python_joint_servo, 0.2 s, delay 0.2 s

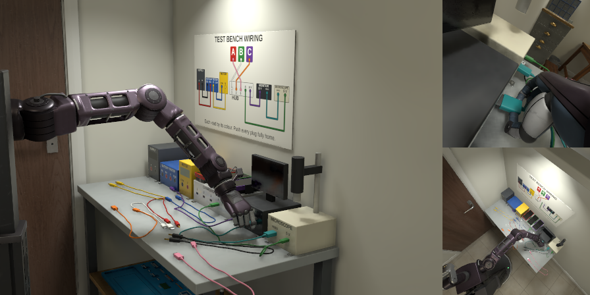R joints 111 65 127 73 -17 17 -64, 32 -711 23, 7 -25 -97, -96 -27 0, 6, tips 14 25 90, 15 52 91, 5 36 56, -8 34 50, -18 34 45. Torso joints 642. Base. Camera -1281 -289 523, 95 -25 -19, -25 -97 0
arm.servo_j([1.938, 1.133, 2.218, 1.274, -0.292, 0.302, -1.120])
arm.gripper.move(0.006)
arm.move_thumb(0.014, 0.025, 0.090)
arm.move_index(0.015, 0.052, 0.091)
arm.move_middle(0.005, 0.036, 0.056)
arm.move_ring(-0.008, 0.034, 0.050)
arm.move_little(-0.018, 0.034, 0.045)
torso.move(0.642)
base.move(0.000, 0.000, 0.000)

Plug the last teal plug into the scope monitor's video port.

arm.servo_j([1.903, 1.137, 2.261, 1.206, -0.275, 0.401, -1.087])
arm.gripper.move(0.000)
arm.move_thumb(0.018, 0.048, 0.076)
arm.move_index(0.020, 0.031, 0.077)
arm.move_middle(0.005, 0.036, 0.054)
arm.move_ring(-0.008, 0.034, 0.049)
arm.move_little(-0.018, 0.034, 0.044)
